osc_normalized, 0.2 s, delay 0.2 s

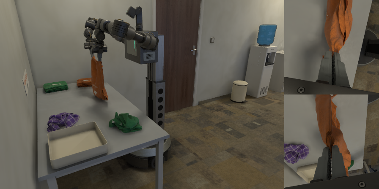R 466 -118 1177, -1 36 -93, -100 -1 1, 4. L 460 90 1176, 1 -35 -94, -100 -1 0, 3. Base. Camera 840 1627 1454, -41 -84 -36, -89 45 -2

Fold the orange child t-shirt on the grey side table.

[-0.095, -0.004, 0.151, 0.019, 0.036, 0.009, 0.89, -0.097, 0.005, 0.145, -0.024, 0.036, -0.007, 0.89, 0.000, 0.000, 0.000]
